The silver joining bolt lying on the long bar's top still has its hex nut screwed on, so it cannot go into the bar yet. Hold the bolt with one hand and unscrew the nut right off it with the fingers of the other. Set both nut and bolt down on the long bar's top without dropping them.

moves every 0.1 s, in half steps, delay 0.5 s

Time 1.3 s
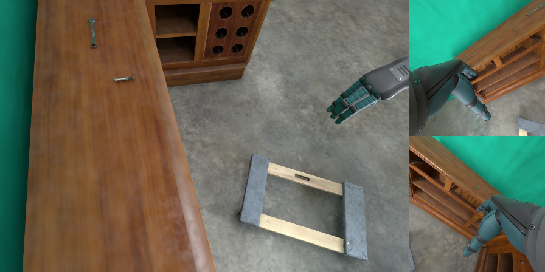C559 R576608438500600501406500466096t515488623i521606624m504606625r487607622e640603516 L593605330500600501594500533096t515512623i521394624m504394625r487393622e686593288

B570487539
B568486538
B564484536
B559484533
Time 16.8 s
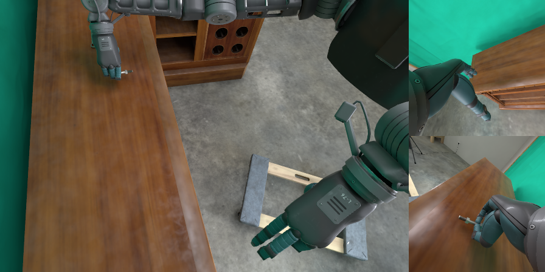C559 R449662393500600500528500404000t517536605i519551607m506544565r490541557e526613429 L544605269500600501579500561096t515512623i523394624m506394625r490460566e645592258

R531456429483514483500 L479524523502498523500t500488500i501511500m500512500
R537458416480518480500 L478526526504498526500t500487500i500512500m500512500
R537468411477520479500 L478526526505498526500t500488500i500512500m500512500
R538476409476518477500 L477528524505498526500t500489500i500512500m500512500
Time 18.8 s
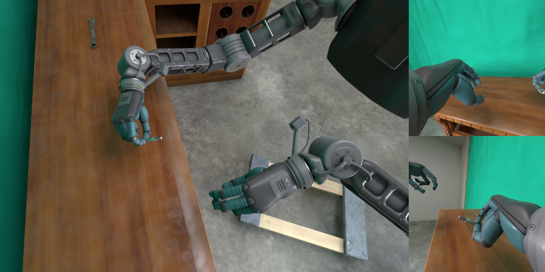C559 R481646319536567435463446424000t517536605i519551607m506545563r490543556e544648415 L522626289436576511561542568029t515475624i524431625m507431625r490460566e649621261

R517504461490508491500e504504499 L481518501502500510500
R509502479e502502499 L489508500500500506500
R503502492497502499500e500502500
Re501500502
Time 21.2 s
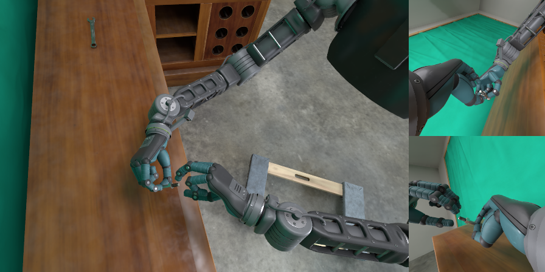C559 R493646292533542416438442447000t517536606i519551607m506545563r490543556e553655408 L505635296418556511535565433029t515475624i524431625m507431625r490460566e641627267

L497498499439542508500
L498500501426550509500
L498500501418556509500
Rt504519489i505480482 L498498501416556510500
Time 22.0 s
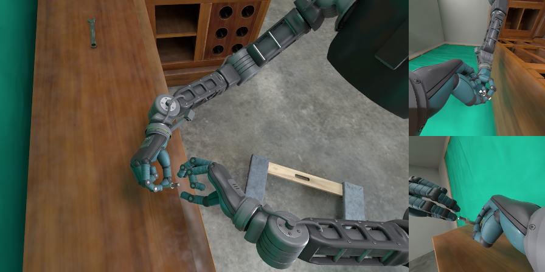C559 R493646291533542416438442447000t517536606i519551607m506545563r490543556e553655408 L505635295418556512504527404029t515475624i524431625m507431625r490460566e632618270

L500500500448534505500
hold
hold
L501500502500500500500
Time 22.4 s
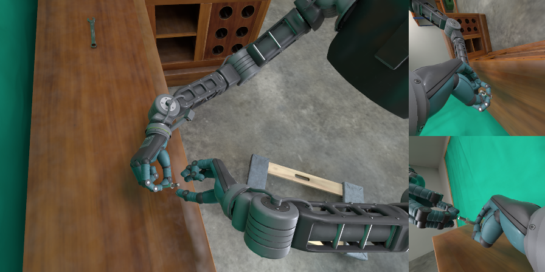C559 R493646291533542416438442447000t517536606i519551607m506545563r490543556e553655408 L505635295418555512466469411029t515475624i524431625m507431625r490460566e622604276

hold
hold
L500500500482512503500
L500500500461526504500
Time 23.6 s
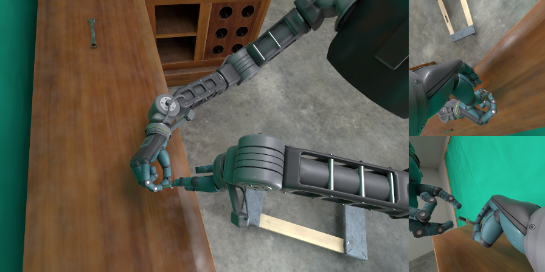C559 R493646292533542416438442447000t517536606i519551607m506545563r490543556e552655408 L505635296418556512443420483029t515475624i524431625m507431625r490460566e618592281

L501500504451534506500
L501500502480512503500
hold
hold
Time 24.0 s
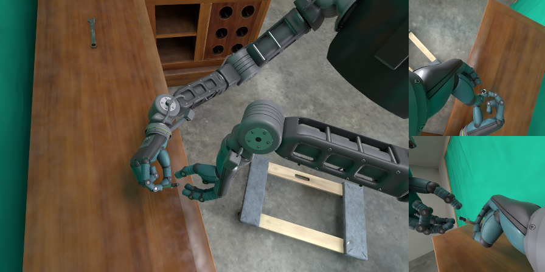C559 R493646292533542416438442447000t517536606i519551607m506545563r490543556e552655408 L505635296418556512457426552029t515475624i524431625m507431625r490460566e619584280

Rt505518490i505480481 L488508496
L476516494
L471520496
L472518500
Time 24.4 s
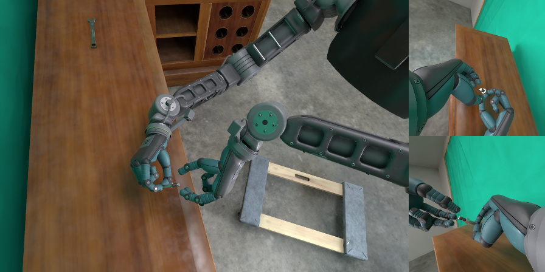C559 R493646292533542416438442447000t517536606i519551607m506545563r490543556e552655408 L505635296419557512478450584029t515475624i524431625m507431625r490460566e621580280

L479514501
L487510500
hold
hold
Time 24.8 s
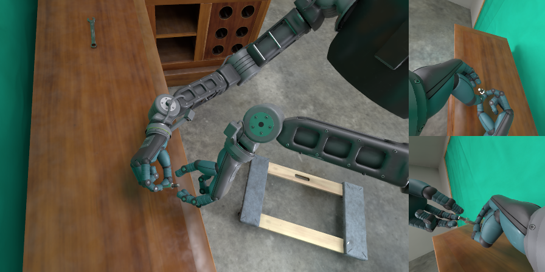C559 R493646292533542416438442447000t518535606i520550607m506545563r490543556e553655408 L502637295418557512477450584029t515475624i524431625m507431625r490460566e618582282

hold
L497500499502500499500t500488500i500512500m500512500
L497502499504498500500
L498502501504498500500t500497500i500502500m500501500
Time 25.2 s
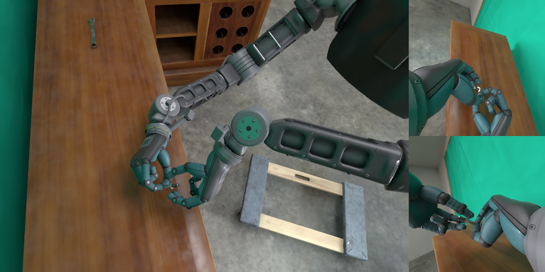C559 R493646292533542416438442447000t518535606i520550607m506545563r490543556e553655408 L498639295418557512477450584029t515475624i524431625m507431625r490460566e616584284

L500500500504496499500t500493498i499503499m500503499r500500499
L500500500504496499500t501488496i499505498m499505498r500500497
L500500500504498500500t501484495i499509497m499509497
L500500500504498500500i499506498r500500497
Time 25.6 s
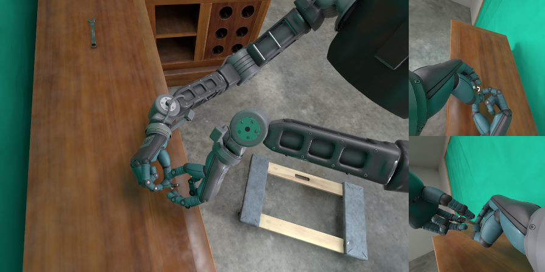C559 R493646292533542416438442447000t518535606i520550607m506545563r490543556e553655408 L498640295418556512477449583013t515467625i524440626m507440626r490460566e616585284

L501500497508494499500i499506498r500500497
L499500498524484495500
L499500498545470494500r500500497
L499500498569452489500r500499497
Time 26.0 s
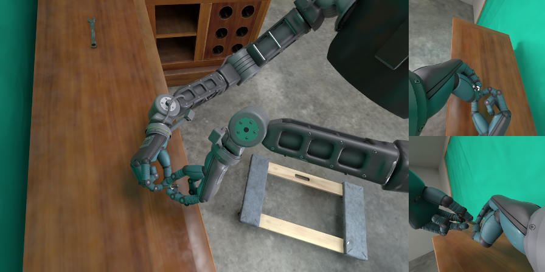C559 R493646292533542416438442447000t518535606i520550607m506545563r490543556e553655408 L498640295418557512475447581006t515463623i523442625m506441625r490460565e616585285

L501500497585440487500
L501500497593436486500t502489496r500499497
L501500497596434487500
L501500497596434487500
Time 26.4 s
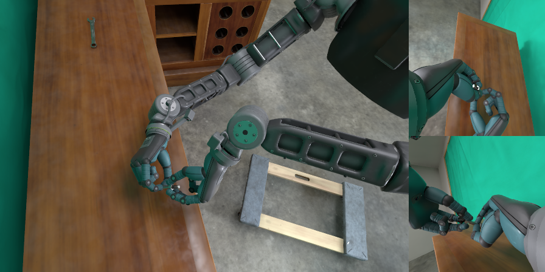C559 R493646291533542416438442447000t518535606i520550607m506545563r490543556e553655408 L498640295418556512465435568005t515462623i524442625m506442624r490460561e615587285

L502502499596434487500r500499499
L502502499596436487500
L503502501596436487500e514530475
L503502501596436487500
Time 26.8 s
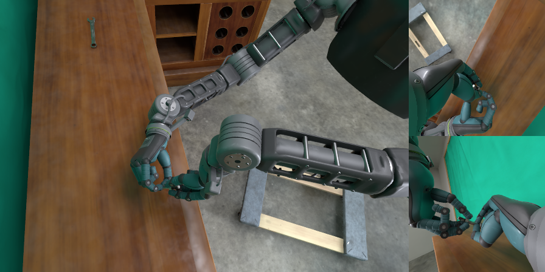C559 R493646291533542416438442447000t518535606i520550607m506545563r490543556e553655408 L498640295418556512444417508005t515462623i524442625m506442624r490459558e612592288

L503502501596434487500
L503502501596434487500
L503500503596434489500
L504500505595434490500
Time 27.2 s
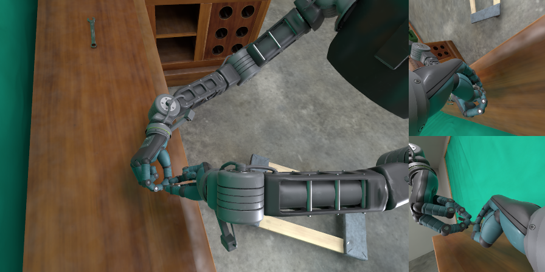C559 R493646292533542416438442447000t518535606i520550607m506545563r490543556e553655409 L498640295418557512452444432005t515462623i524442625m506442624r490458556e611599291

L504500505595434490500
L502500506596436489500
L502500506596434489500
L502498506595434490500
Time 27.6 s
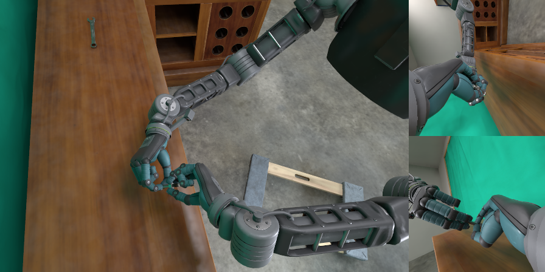C559 R493646292533542416438442447000t518535606i520550607m506545563r490543556e553655409 L498640296419557512491507401005t515462623i524442625m506442624r490458556e619609281

L503498507595434490500
L502498506595434490500
L502498506596432489500
L502498506596432489500e488540537
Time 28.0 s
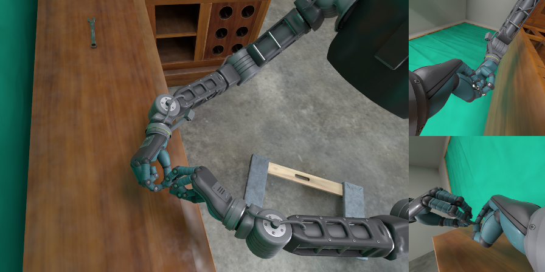C559 R493646292533542416438442447000t518535606i520550607m506545563r490543556e552655409 L498640296419557512540569441004t515462623i524442625m506442624r490458556e635629272

L500498506594432488500
L500498504593434486500e459528560
L501498502595434486500
L501496502594432488500e442512578
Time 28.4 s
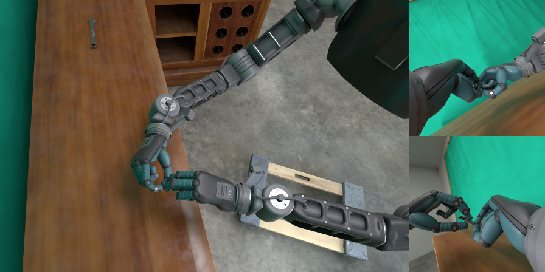C559 R493646291533542416438442447000t519535606i520550607m506545563r490543556e552655408 L498640296419557512558579518004t516462623i524442625m506442624r490458556e640636273

L501498502593432486500e433496579
L501498502595432486500e432460551
L500496500595432486500e436428522
L499496496593434486500e441408503
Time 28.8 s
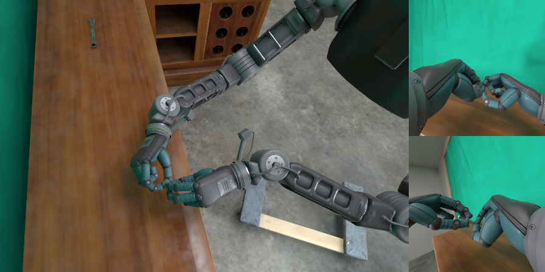C559 R493646291533542416438442447000t519535606i520550607m506545563r490543556e553655408 L498640296418556513540538584004t516461623i524442625m506442624r490458556e633642284

L500496496595434486500e451406499
L501498497595434486500e461406498
L502498499592438484500e469410497
L502498499575450489500e479430495
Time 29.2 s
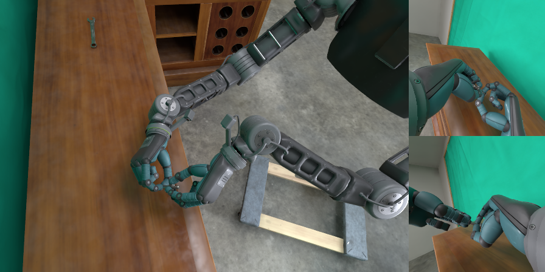C559 R493646292533542416438442447000t519535606i520550607m506545563r490543556e553655408 L498640296418556513495471596004t516461623i524442625m506443624r490458556e620636295

L501498497557462491500t500489496r500499499
L499498498545470494500e483496534
L499498498541472495500e478516555
L502502499533478496500e482518549
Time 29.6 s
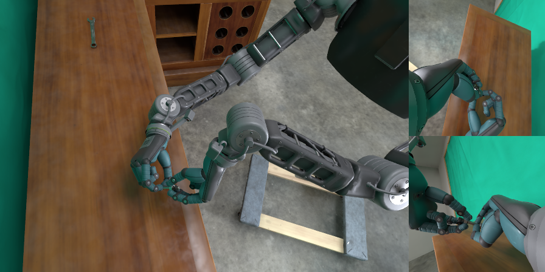C559 R493646291533542416438442447000t518535606i520550607m506545563r490543556e553655408 L498640296418556512455424547004t516462623i524442625m506443624r490458556e612618295

L502504499516488498500
L501502497504496499500
hold
L499498498
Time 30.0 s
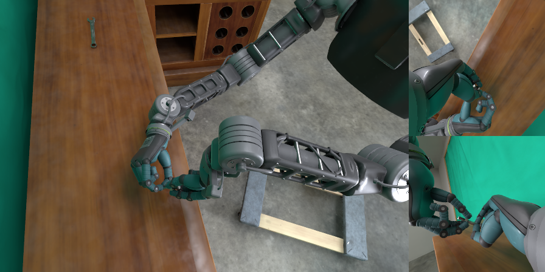C559 R493645291533542415438442447000t518535606i520550607m506545563r490543556e553655408 L498639296418556512445417510004t515461623i524442625m506443624r490457555e609613297

hold
Lt500495498i499503499m500502499
L501498497494502502500t500501500i500501500m500501500
Lt500502500i500498500m500498500
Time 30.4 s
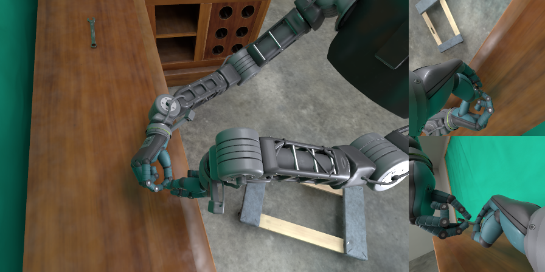C559 R493646291533542416438442447000t518535606i520550607m506545563r490543556e553655408 L498640296419557513442418495004t515462623i524442625m506443624r490457555e607615303

L499498498494504502500t500503500i500495500m500495500
L499500498494504500500t500509500i500489500m500489500r500501503e503498492
Lt500511500m500489500r500501505
L500498500496502501500m500493501r500501505
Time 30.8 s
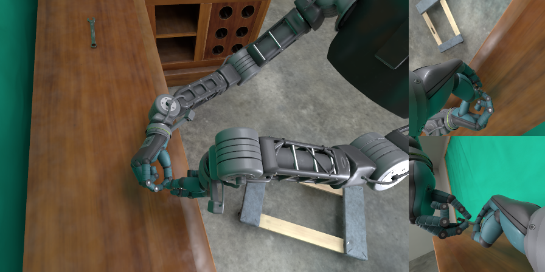C559 R493646291533542416438442447000t518535606i520550607m506545563r490543556e553655408 L498640296418557512443418496006t515463623i524442625m506443624r490457555e607615303

Lt500504501r500501505
Lm501500501r500501505
Lr500501504
Lr500501503
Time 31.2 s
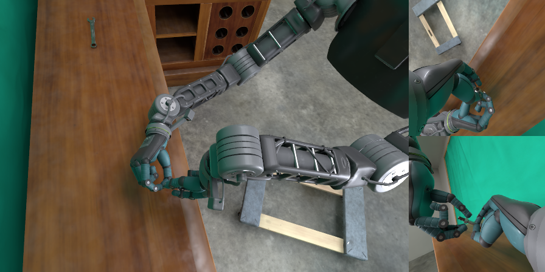C559 R493646292533542415438442447000t518535606i520550607m506545563r490543556e553655408 L498640296418557512443418500024t515471624i524433625m506433624r490458558e608615302

L500500500487508500500e504498488
L498500501467522504500e515500471
L498498501443540509500e522500451
L501500502424554509500e528500443
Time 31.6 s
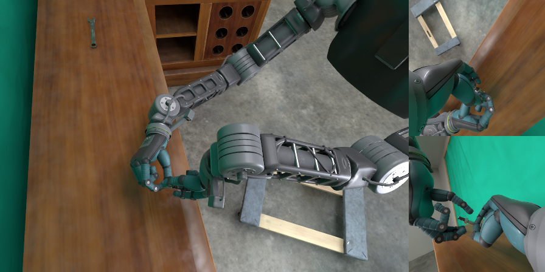C559 R493646292533542416438442447000t518535606i520550607m506545563r490543556e553655408 L498639296418556512444417501030t515476624i524431625m506431625r490459564e608616302

L501504504412562510500
L501502504408564511500
L501502504407566514500e539512445
L501500502405566514500
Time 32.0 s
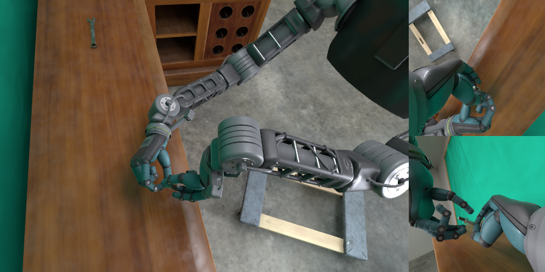C559 R493646292533542416438442447000t518535606i520550607m506545563r490543556e553655408 L498639296418556511446418519030t515476625i524431625m507431625r490460566e609616300

L501502502404566513500
L501500504404566513500e542490446
L501500504405566514500
L501500502407566514500e545478449
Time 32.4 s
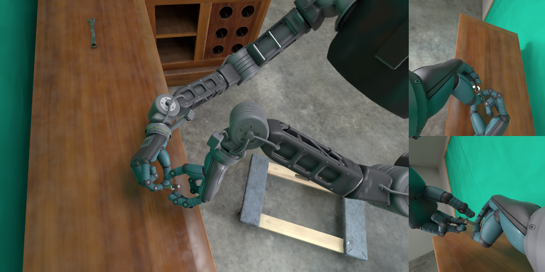C559 R493646292533542416438442447000t518535606i520550607m506545563r490543556e553655408 L498639296418557512475447581030t515476625i524431625m507431625r490460566e615617289

L500500500407566514500
L500498500405566514500e537476462
L502500499411562512500
L500498500423554512500
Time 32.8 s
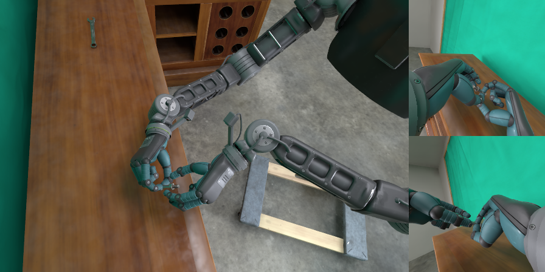C559 R493646292533542416438442447000t518535606i520550607m506545563r490543556e553655408 L498640297418557511521511597030t515476625i524431625m507431625r490460566e624617277

L500498500433548510500e529542491
L499498498445540508500e529572502
L499500496460528507500
Rt502519490 L499496496474520505500e513570518
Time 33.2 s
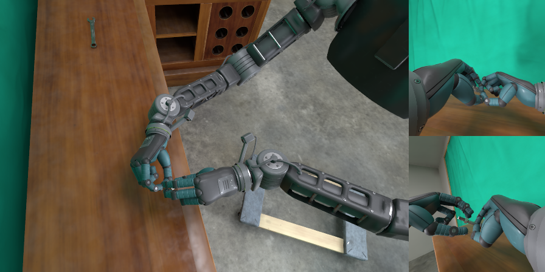C559 R493646292533542416438442447000t518535606i520550607m506545563r490543556e553655408 L499640297418557511555571543030t515476625i524431625m507431625r490460566e633612267

L496494501478516504500e509584535
L499498496480512503500e507602553
L500502496480512503500
L502504495480514503500
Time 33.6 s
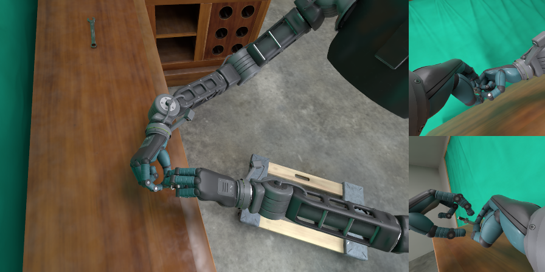C559 R493646292533542416438442447000t518535606i520550607m506545563r490543556e553655408 L499640297419557512557582495030t515476625i524431625m507431625r490460566e638622267

L500500496478514504500
L499498496478514504500
L499498498465524505500
L500500500441540507500
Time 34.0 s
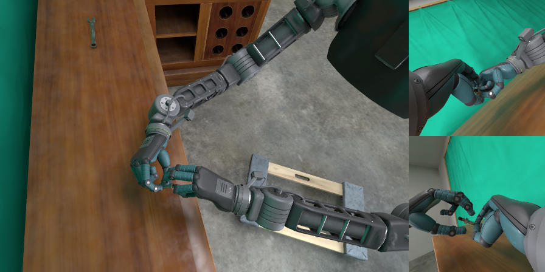C559 R493646292533542416438442447000t517535606i520550607m506545563r490543556e553655408 L498640297419557512554582479030t515476625i524431625m507431625r490460566e639634272

L499498498419556511500
L499496496408562511500
L497496497404566513500
L499498496404566511500
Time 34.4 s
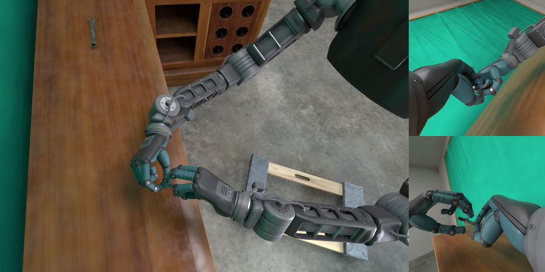C559 R493646291533542416438442447000t517535606i520550607m506545563r490543556e553655408 L499640296418556512548578461030t515476625i524431625m507431625r490460566e638643280

L499498498404566511500
L499498498404566511500
L498498501404566511500
L498498501402566511500e460406536
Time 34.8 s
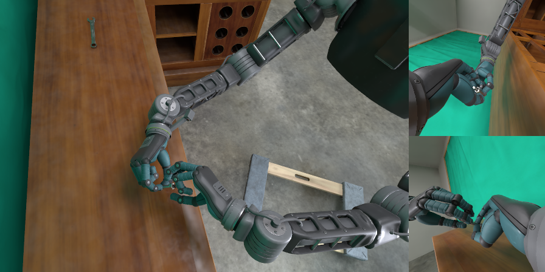C559 R493646291533542415438442447000t517535606i520550607m506545563r490543556e553655408 L499640296418556511518544412030t515476625i524431625m507431625r490460566e629634281

L498498501402566511500
L500498496402564513500
L500500500404566513500e499464496
L500500500404566513500
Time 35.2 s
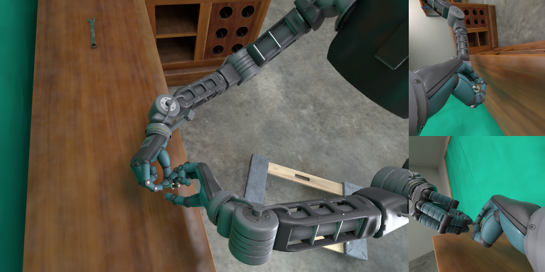C559 R493646291533542415438442447000t517535606i520550607m506545563r490543556e553655408 L498640296418556512466470411030t515476625i524431625m507431625r490460566e614609288

L499498503404566513500
L500502504404564513500
L501502504404564513500
L501502504404564513500
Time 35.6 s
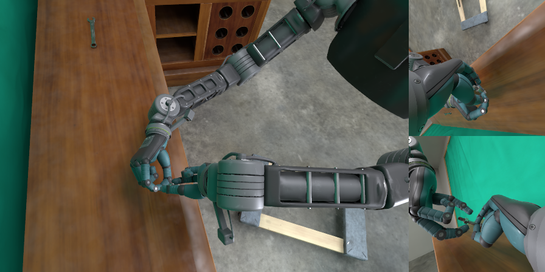C559 R493646291533542416438442447000t517535606i520550607m506545563r490543556e553655408 L498639295418556512444426463030t515476625i524431625m507431625r490460566e611599290

L501500502419556511500
L501500504453532507500
hold
hold
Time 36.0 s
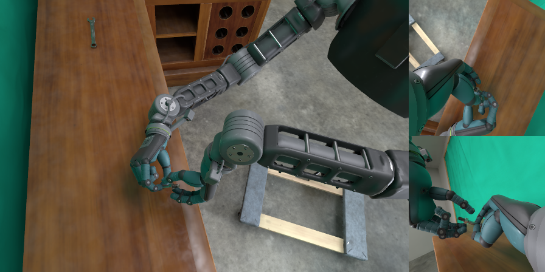C559 R493646292533542416438442447000t517535606i520550607m506545563r490543556e553654408 L498639295418556512457426552030t515476625i524431625m507431625r490460566e614591286

Lt500496500i500502501m500504500
L500500500504498499500t500488500i500511501m500512500
L500500500506498500500i500512500
L500500500506496500500t500495499i499503499m500502499
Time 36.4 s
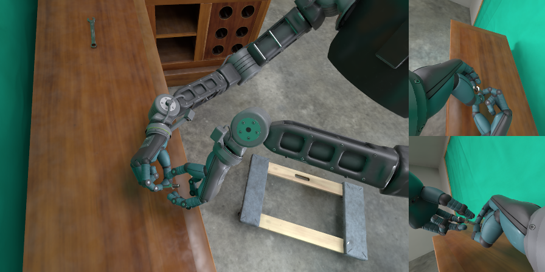C559 R493646292533542416438442447000t517535606i520550607m506545563r490543556e553654408 L498640295418556512478451584030t515476625i524431625m507431625r490460566e616587283

Lt501492497i499503498m499504498r500500498
L500500500504496499500t501490497i499503499m499505498r500500497
Lt500495499i500503500m500504499
L500500500508494499500t500496499r500500497
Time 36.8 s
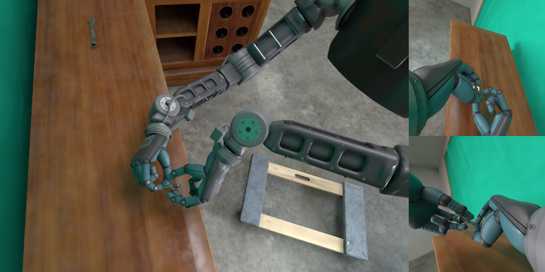C559 R493646292533542416438442447000t517535606i520550607m506545563r490543556e553654408 L498640295418556512477449583012t515467625i524439626m507440626r490460566e616587283

L500498500525484497500t500494498i500503499m500503499r500500497
L499498498545470494500t500492498
L499498496569452491500r500499497
L499500496586440489500t501492498i499504499m500505498
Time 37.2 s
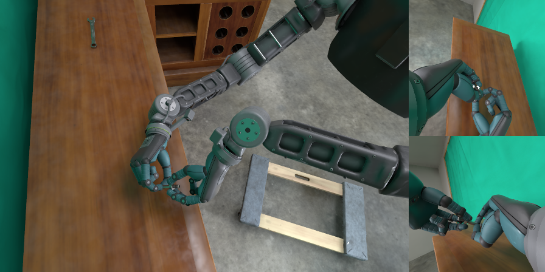C559 R493646292533542416438442447000t517535606i520550607m506545563r490543556e553654408 L498640295418557512475447581007t516463623i523441625m506442625r490460563e616588283

L499500498595436486500t501491496i499504498m500506497r500499497
L501500497595436486500t501490496i499505498
L502502499596434487500t501488496i499506498m500507497r500499498
Re500502500 L502502499596434487500e495520508
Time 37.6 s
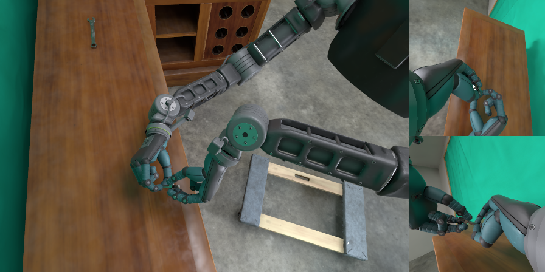C559 R493646291533542416438442447000t517535606i520550607m506545563r490543556e553654408 L498639295418556512462432563006t515462624i524442625m506441625r490460560e615589284

L502502499596434487500r500499499
L500500500596436487500
Rt505519490 L502500499596436487500
L503502501596436487500
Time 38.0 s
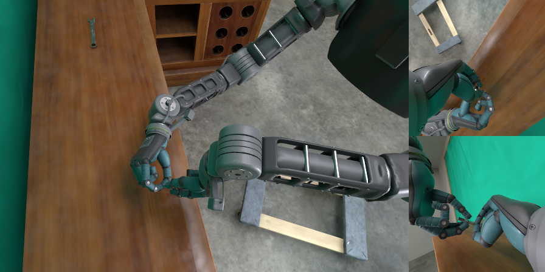C559 R493646291533542416438442447000t517535606i520550607m506545563r490543556e553654408 L498639295418556512442419488005t516462623i524442625m506442625r490458557e612595289

L503502501596434487500
L503502503596434489500
L503500503596434489500
L504500505595434490500
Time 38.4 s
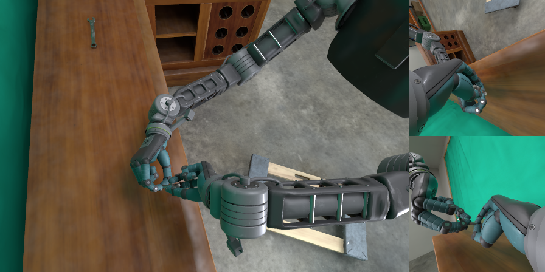C559 R493646292533542416438442447000t517535606i520550607m506545563r490543556e553655408 L498640296418557512459458419004t516462624i524442625m506442625r490457556e612601289

L502500506595434490500
L502500506595434490500
L502500506596434489500
L501496508595434492500
